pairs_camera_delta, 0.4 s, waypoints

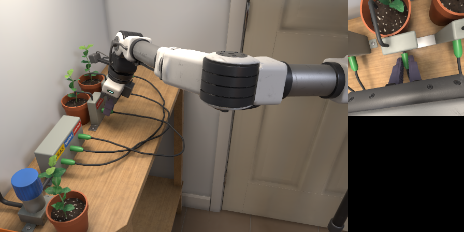R -191 -20 984, -35 71 61, 21 -58 79, 13. Camera 626, 0 -80 -60

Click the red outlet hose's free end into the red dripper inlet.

position x=-18 y=-2 z=+3 rotation rx=+0.3 ry=-0.7 rz=+1.2 grip=-13
